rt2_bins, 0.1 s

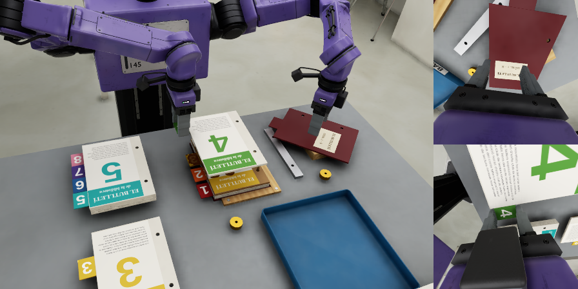R 374 9 105, 0 0 -100, 100 -1 0, 43. L 451 377 90, 0 0 -100, -65 76 0, 64. Base. Camera 1090 -183 726, -68 28 -68, 33 94 6

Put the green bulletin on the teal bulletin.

0 127 110 128 128 128 128 165 127 111 129 128 128 99 81 128 128 128
